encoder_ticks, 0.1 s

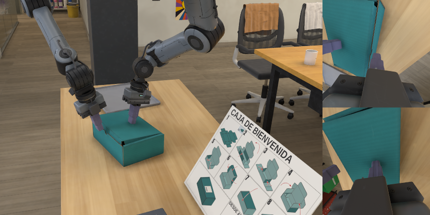R joints 29 9 -76 66 -63 -39 68, 262 15 103, -21 12 -97, 84 -49 -24, 0. L joints 38 28 -130 103 6 -60 0, 142 83 114, 25 -14 -96, -83 47 -28, 0. Torso joints 713. Base. Camera -766 -605 706, 82 40 -42, 44 -90 2
2375,2150,1180,2802,1337,1601,2817,0,2476,2371,573,3225,2118,1360,2049,0,713,0,0,2048

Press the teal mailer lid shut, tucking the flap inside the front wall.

2370,2143,1171,2782,1361,1606,2798,0,2444,2420,651,3284,2027,1324,2048,0,713,0,0,2048
